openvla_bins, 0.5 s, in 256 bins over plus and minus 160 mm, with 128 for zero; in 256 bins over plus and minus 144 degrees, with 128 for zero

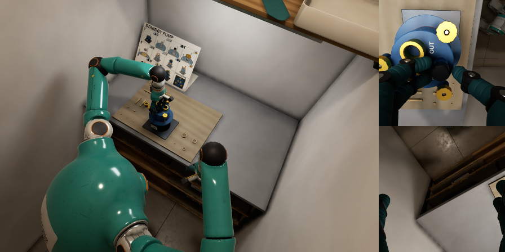R 39 210 822, -11 57 82, -49 -75 45, 126, tips 0 -75 146, 12 74 147, -12 74 147. L -160 -92 1201, -10 57 82, -53 66 -53, 25, tips 0 22 146, 12 -20 146, -12 -20 147. Base. Camera 1145, 11 -57 -82

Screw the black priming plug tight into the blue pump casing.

128 128 128 128 128 128 255 128 128 128 128 128 128 128 128 128 129 128 128 133 98 85 50 128 128 128 128 128 128 128 128 128 128 128 128
